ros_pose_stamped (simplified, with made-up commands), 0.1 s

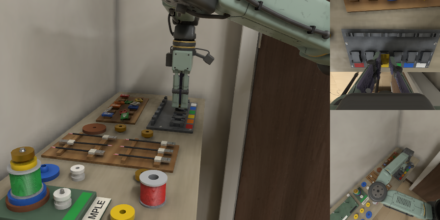R 600 -155 54, 0 0 -100, 14 -99 1, 20. Base. Camera 420 617 276, 27 -91 -30, -96 -29 4
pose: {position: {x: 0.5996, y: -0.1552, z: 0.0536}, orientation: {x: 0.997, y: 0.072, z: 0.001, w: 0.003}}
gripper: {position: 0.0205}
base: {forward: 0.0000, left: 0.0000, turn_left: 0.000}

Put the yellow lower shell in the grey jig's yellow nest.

pose: {position: {x: 0.5955, y: -0.1521, z: 0.0493}, orientation: {x: 0.997, y: 0.071, z: -0.001, w: 0.003}}
gripper: {position: 0.0130}
base: {forward: 0.0001, left: 0.0000, turn_left: 0.000}
